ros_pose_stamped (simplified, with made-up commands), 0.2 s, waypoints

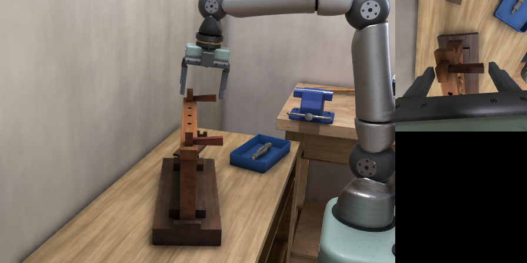R 487 53 248, 10 3 -99, -94 -33 -10, 92. Base. Camera 134 1178 568, 29 -89 -34, -95 -31 2
pose: {position: {x: 0.4874, y: 0.0532, z: 0.2478}, orientation: {x: -0.815, y: 0.577, z: -0.031, w: 0.041}}
gripper: {position: 0.0917}
base: {forward: 0.0000, left: 0.0000, turn_left: 0.000}

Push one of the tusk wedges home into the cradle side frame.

pose: {position: {x: 0.4915, y: 0.0544, z: 0.2478}, orientation: {x: -0.815, y: 0.577, z: -0.038, w: 0.049}}
gripper: {position: 0.0677}
